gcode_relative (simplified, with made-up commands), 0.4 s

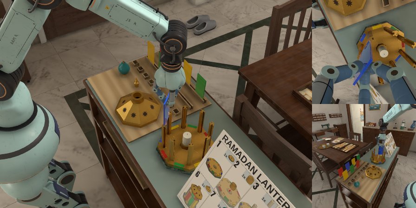R 431 -274 243, -4 3 -100, 66 -75 -5, 1, tips 0 -10 146, 5 5 146, -6 5 145. Base. Camera 29 -915 1052, 33 59 -74, 87 -50 -1

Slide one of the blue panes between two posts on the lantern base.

G91 G1 X0.0 Y-0.1 Z-33.0 A0.0 B0.0 C0.0 S0.0
